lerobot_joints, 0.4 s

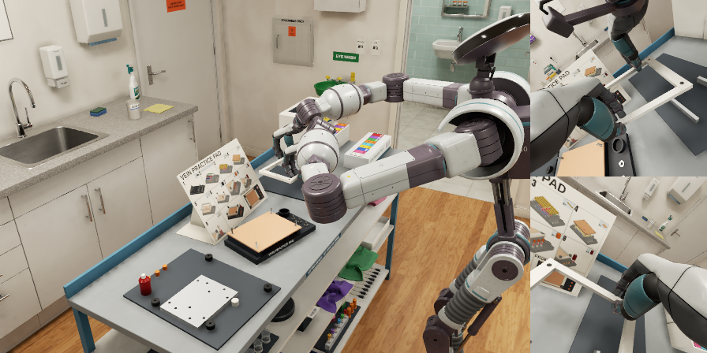R joints 100 29 -92 90 -131 73 -105, 830 -35 180, 0 0 -100, 99 -12 0, 9, tips 21 42 153, 30 71 155, 5 72 154. L joints 83 45 -74 115 43 -79 62, 692 99 180, 1 1 -100, -99 11 0, 9, tips 22 -44 153, 34 -73 154, 9 -73 154. Torso joints 531. Base. Camera -118 1633 1023, 48 -76 -44, -85 -52 -3
{"right_j1.pos": 99.6, "right_j2.pos": 28.9, "right_j3.pos": -92.0, "right_j4.pos": 89.9, "right_j5.pos": -130.7, "right_j6.pos": 73.2, "right_j7.pos": -104.8, "right_grip.pos": 7, "right_thumb_x.pos": 21.2, "right_thumb_y.pos": 42.5, "right_thumb_z.pos": 152.7, "right_index_x.pos": 29.7, "right_index_y.pos": 71.3, "right_index_z.pos": 154.5, "right_middle_x.pos": 5.4, "right_middle_y.pos": 72.1, "right_middle_z.pos": 154.5, "left_j1.pos": 83.3, "left_j2.pos": 44.6, "left_j3.pos": -73.7, "left_j4.pos": 115.0, "left_j5.pos": 43.4, "left_j6.pos": -79.2, "left_j7.pos": 62.1, "left_grip.pos": 7, "left_thumb_x.pos": 22.0, "left_thumb_y.pos": -44.0, "left_thumb_z.pos": 153.5, "left_index_x.pos": 34.0, "left_index_y.pos": -72.9, "left_index_z.pos": 154.5, "left_middle_x.pos": 9.2, "left_middle_y.pos": -73.4, "left_middle_z.pos": 154.1, "t1.pos": 531.1, "forward.pos": 0.0, "left.pos": 0.0, "turn_left.pos": 0.0}

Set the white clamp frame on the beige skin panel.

{"right_j1.pos": 99.0, "right_j2.pos": 23.3, "right_j3.pos": -92.6, "right_j4.pos": 92.0, "right_j5.pos": -132.1, "right_j6.pos": 78.9, "right_j7.pos": -97.3, "right_grip.pos": 0, "right_thumb_x.pos": 22.7, "right_thumb_y.pos": 58.2, "right_thumb_z.pos": 147.5, "right_index_x.pos": 29.8, "right_index_y.pos": 60.8, "right_index_z.pos": 150.9, "right_middle_x.pos": 5.7, "right_middle_y.pos": 66.9, "right_middle_z.pos": 152.3, "left_j1.pos": 80.4, "left_j2.pos": 55.0, "left_j3.pos": -72.5, "left_j4.pos": 120.5, "left_j5.pos": 45.4, "left_j6.pos": -73.7, "left_j7.pos": 58.0, "left_grip.pos": 0, "left_thumb_x.pos": 24.4, "left_thumb_y.pos": -60.1, "left_thumb_z.pos": 148.4, "left_index_x.pos": 32.0, "left_index_y.pos": -64.9, "left_index_z.pos": 151.7, "left_middle_x.pos": 8.0, "left_middle_y.pos": -66.5, "left_middle_z.pos": 151.2, "t1.pos": 531.1, "forward.pos": -0.1, "left.pos": 0.0, "turn_left.pos": 0.0}
